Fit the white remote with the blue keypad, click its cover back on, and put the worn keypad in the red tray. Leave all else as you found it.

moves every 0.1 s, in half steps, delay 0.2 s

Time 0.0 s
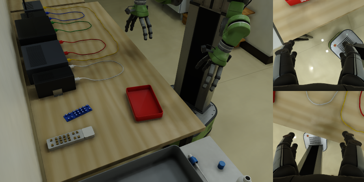C542 R508660543499599484433511573126t518426647i518574647m482574647r482426647e557631603 L581668465468595495499505600126t518574647i518426647m482426647r482574647e622643534

hold
E499510
E495535
E490568
E485599
E483616
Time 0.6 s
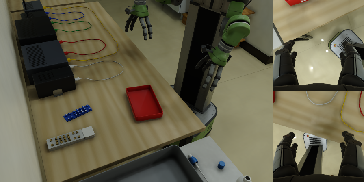C542 R508660543499599484433511573126t518426647i518574647m482574647r482426647e557631603 L581668465468595495499505600126t518574647i518426647m482426647r482574647e622643534

E483615
E486594
E491560
hold
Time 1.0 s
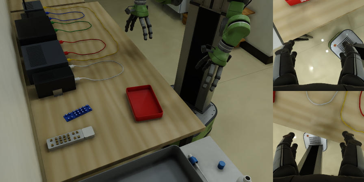C542 R508660543499599484433511573126t518426647i518574647m482574647r482426647e557631603 L581668465468595495499505600126t518574647i518426647m482426647r482574647e622643534

hold
hold
hold
hold
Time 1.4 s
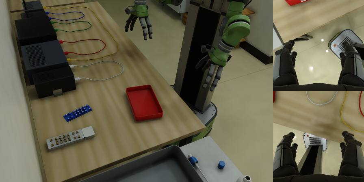C542 R508660543499599484433511573126t518426647i518574647m482574647r482426647e557631603 L581668465468595495499505600126t518574647i518426647m482426647r482574647e622643534

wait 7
B501500501
B506499504
R500500500 L500500500 B516497509
B529494515
B540492521
